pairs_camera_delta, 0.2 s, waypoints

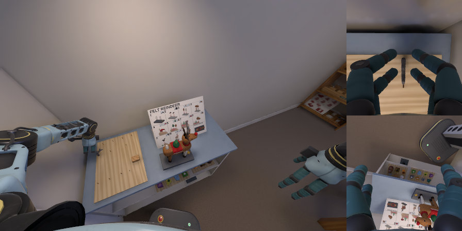R 412 203 385, 0 68 73, -80 44 -41, 112, tips 19 -66 131, 19 66 131, -19 66 131, -19 -66 131. L -530 212 739, -35 73 59, -36 -68 63, 22, tips 19 19 131, 19 -19 131, -19 -19 131, -19 19 131. Base. Camera 798, 0 -68 -73

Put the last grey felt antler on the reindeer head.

R: position x=+0 y=+0 z=+0 thumb thumb_x=+0 thumb_y=+0 thumb_z=+0 index index_x=+0 index_y=+0 index_z=+0 middle middle_x=+0 middle_y=+0 middle_z=+0 ring ring_x=+0 ring_y=+0 ring_z=+0 | L: position x=+2 y=+17 z=+17 grip=+1 thumb thumb_x=+0 thumb_y=+1 thumb_z=+0 index index_x=+0 index_y=+0 index_z=-1 middle middle_x=+0 middle_y=+1 middle_z=+0 ring ring_x=+0 ring_y=-1 ring_z=+0 | base forward=+0 left=+0 turn_left=+0.0
